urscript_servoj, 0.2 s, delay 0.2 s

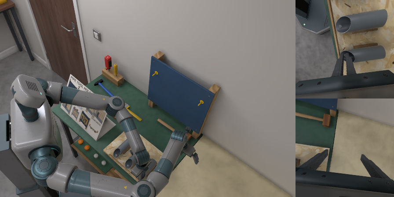R joints 87 35 -89 80 -107 75 15, 795 -254 1079, 34 -1 -94, 49 -85 19, 128. L joints 73 -13 -101 68 -104 78 24, 531 -216 888, 0 0 -100, 87 49 0, 10. Torso joints 835. Base. Camera 287 -787 2423, 25 58 -78, 94 -33 6
servoj([1.5215, 0.6186, -1.5506, 1.3941, -1.8709, 1.3149, 0.2634]) # right
rq_move(0) # right
servoj([1.2769, -0.2314, -1.7543, 1.1895, -1.8070, 1.3587, 0.4159]) # left
rq_move(236) # left
set_torso([0.835])
set_base([0.000, 0.000, 0.0000])

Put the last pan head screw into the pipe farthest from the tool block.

servoj([1.5213, 0.6182, -1.5506, 1.3928, -1.8707, 1.3147, 0.2626]) # right
servoj([1.2649, -0.2360, -1.7614, 1.1701, -1.8134, 1.3479, 0.4051]) # left
rq_move(254) # left
